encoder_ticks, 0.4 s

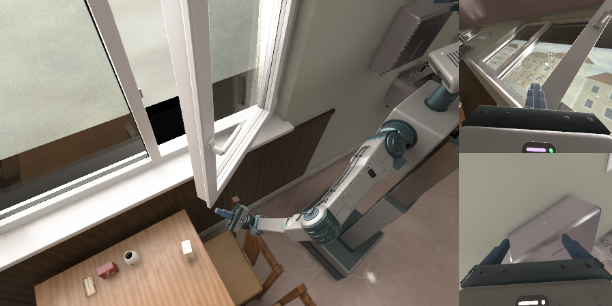R joints 57 125 129 101 -74 -110, 323 -463 1556, 85 -29 -44, -45 -82 -34, 110. L joints -56 81 84 -61 -95 23, 339 830 1082, 58 60 55, 29 -78 55, 0. Torso joints 822. Camera -18 1076 2074, 46 -38 -80, -63 -78 2
2696,3470,3513,3195,1203,802,110,1409,2969,3000,1353,972,2307,0,822

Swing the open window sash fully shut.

2696,3470,3513,3195,1203,802,110,1435,2935,3007,1223,1014,2303,0,823
